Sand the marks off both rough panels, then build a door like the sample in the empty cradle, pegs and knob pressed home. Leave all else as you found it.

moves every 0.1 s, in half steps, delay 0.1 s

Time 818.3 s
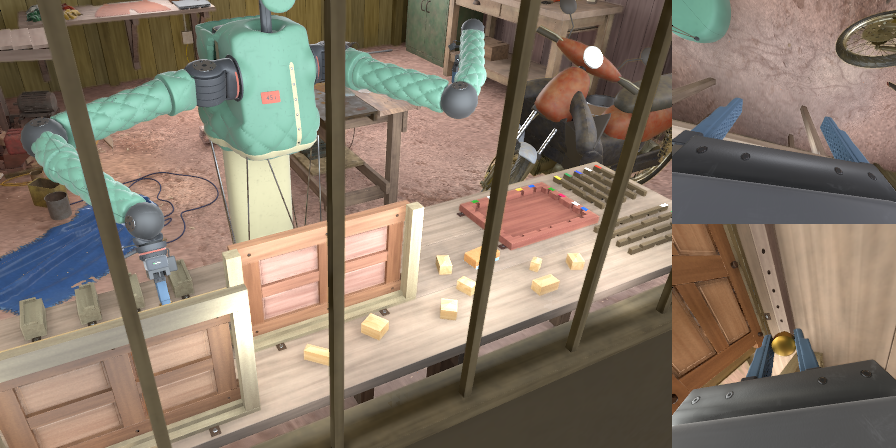C533 R396727506524582448465557574028e290666618 L624696804500600500586500550110e592666687

R578456569467500484500
R576456566467500484500
R578456562467498484500
R580456561467498484500e515512486
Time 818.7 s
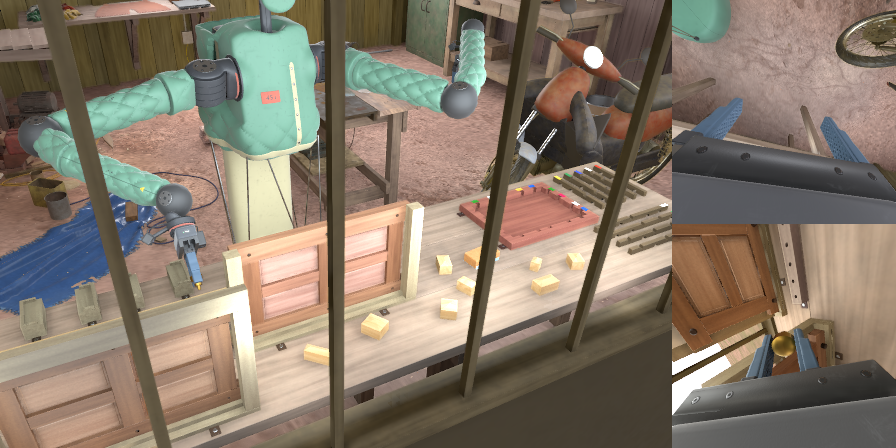C533 R412718520533563430473577557028e286667622 L624697804500600500586500550110e592666687

R581456557465500484500e524512476
R582454553465500484500
R585452550465500484500
R584454548467500484500
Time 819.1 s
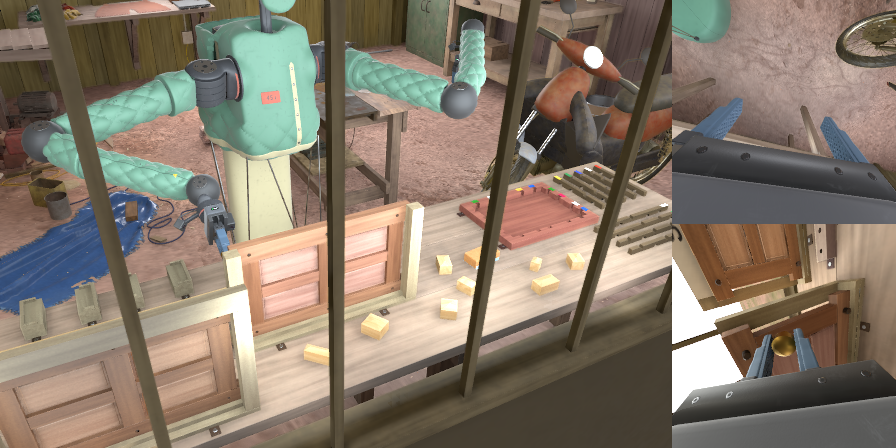C533 R430709532539539417483592536028e289669619 L624697804500600500586500550110e592666687

R585452546465500484500
R588454542465500484500
R582458533469500485500
R573462521472500488500e570534454
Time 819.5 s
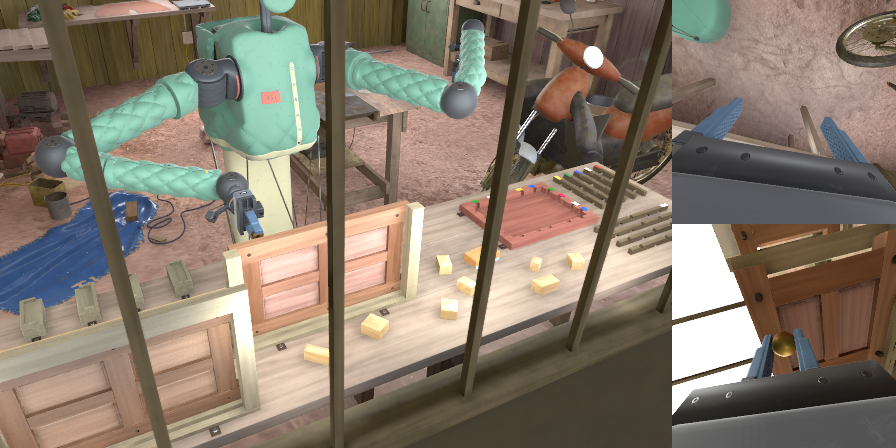C533 R449700541543513411494599512028e299677610 L624697804500600500586500550110e592666687

R555474504481500492500
R536484485489500495500
R520492483
R508496486
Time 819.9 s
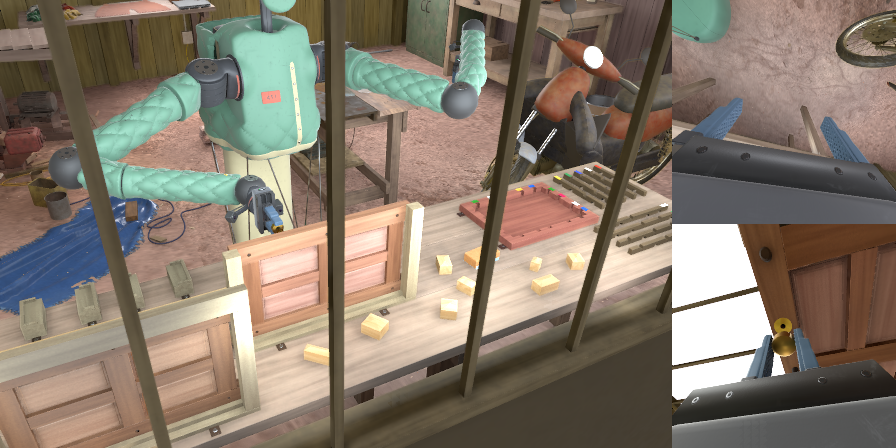C533 R460696540543500410500600500028e310682603 L625697804500600500586500550110e592665687

hold
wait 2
R499496502
hold
R498496501
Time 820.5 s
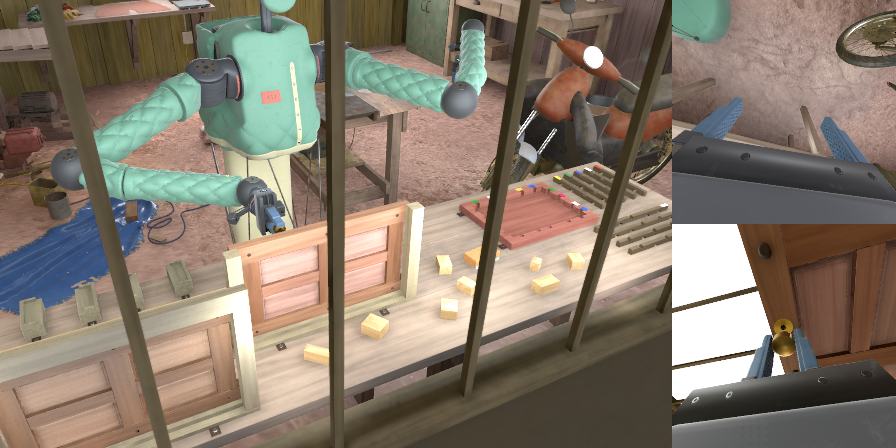C533 R460696539543500410500600500028e312683602 L624697804500600500586500551110e592665687

hold
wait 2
R500496500
R502496494
R504496493
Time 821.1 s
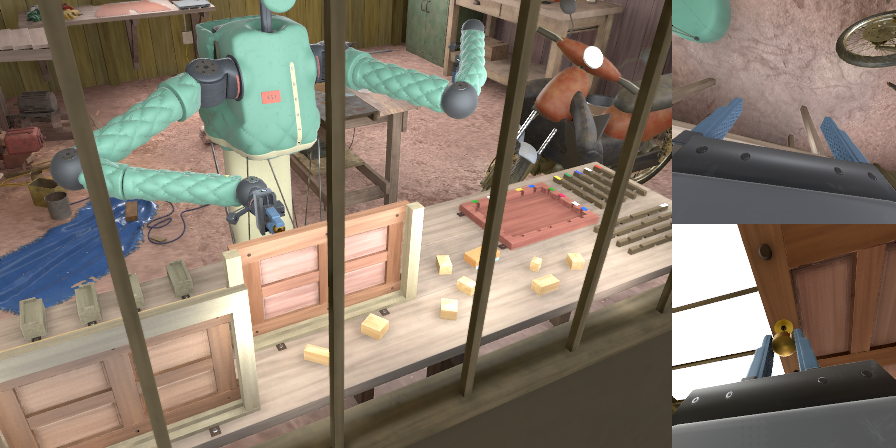C533 R460696538543500410500600500028e311683602 L624697804500600500586500550110e592665687

R504498493
R502496492
R503496490
R505496491
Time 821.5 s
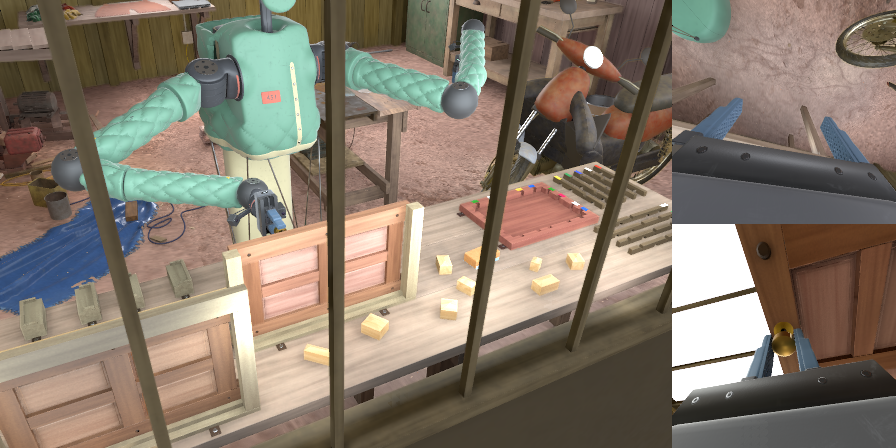C533 R461696536543500410500600500028e312683602 L624697804500600500586500550110e592665687

R504496493
R504496493
R507498492
R507498492
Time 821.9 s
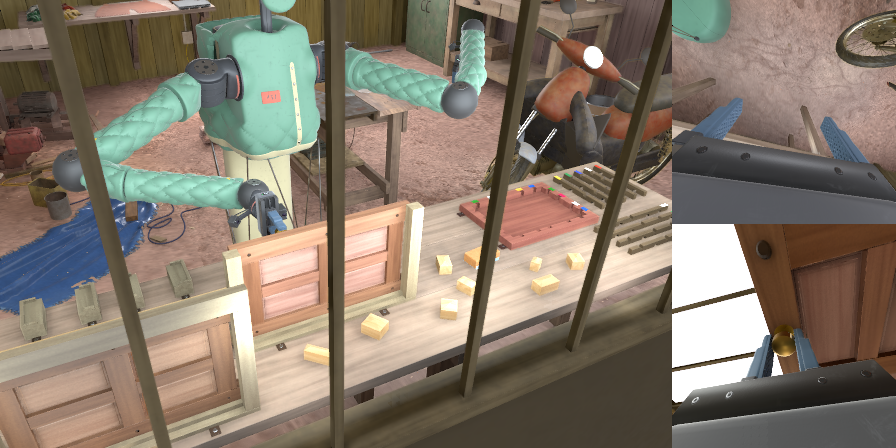C533 R462695534543500410500600500028e314683601 L624697804500600500586500550110e592665687

R505498491
R505498491
R506496485
R509496484
